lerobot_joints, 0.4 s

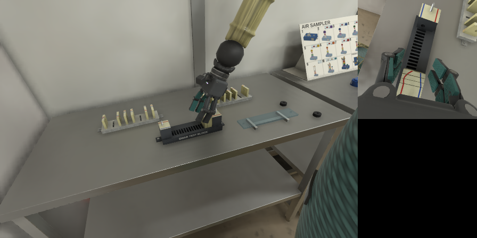R joints 154 23 1 136 54 -7 60, 568 -204 80, 27 40 -87, 82 -57 0, 66. Torso joints 605. Base. Camera 232 259 457, 57 -59 -57, -76 -64 -10
{"j1.pos": 153.8, "j2.pos": 23.3, "j3.pos": 0.6, "j4.pos": 136.4, "j5.pos": 53.5, "j6.pos": -6.9, "j7.pos": 59.7, "grip.pos": 59, "t1.pos": 604.7, "forward.pos": 0.0, "left.pos": 0.0, "turn_left.pos": 0.0}

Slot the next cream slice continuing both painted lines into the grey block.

{"j1.pos": 159.5, "j2.pos": 17.3, "j3.pos": -7.4, "j4.pos": 134.9, "j5.pos": 50.8, "j6.pos": -17.9, "j7.pos": 62.2, "grip.pos": 59, "t1.pos": 604.7, "forward.pos": 0.2, "left.pos": 0.0, "turn_left.pos": 0.0}
